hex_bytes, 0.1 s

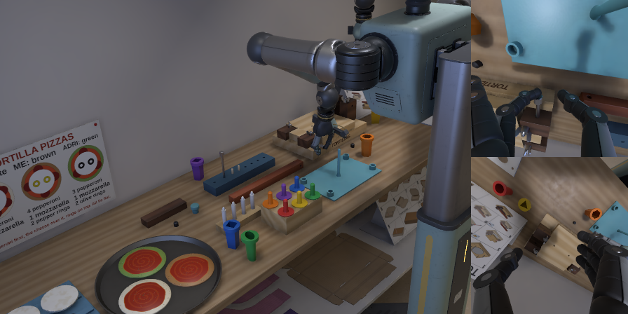R 449 628 1926, 0 100 0, -14 0 -99, 90, tips 0 -54 145, 23 53 146, 0 53 146, -23 53 147. L 259 883 1684, -3 97 23, -74 14 -66, 25, tips 0 22 145, 23 -103 129, 0 -21 147, -23 -102 129. Base. Camera 949, -4 47 88, 100 8 0

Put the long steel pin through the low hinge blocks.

8008008008008008004938008008008008008008008008008008008007FB801807800800800CBA800800800800800800800800800800800800800800800
